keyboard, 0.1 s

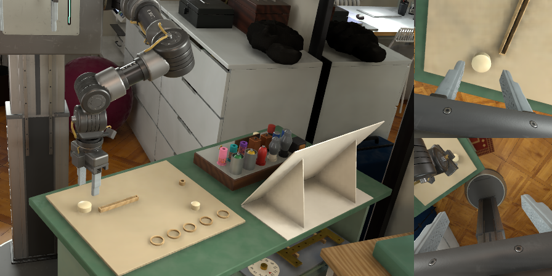R -385 416 1297, 0 100 0, -94 0 -34, 110. L -225 842 1274, 0 100 1, 71 1 -71, 54. Base. Camera 925, 6 46 89, 99 -12 0

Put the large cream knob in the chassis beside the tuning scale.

L> a2 f8 s1
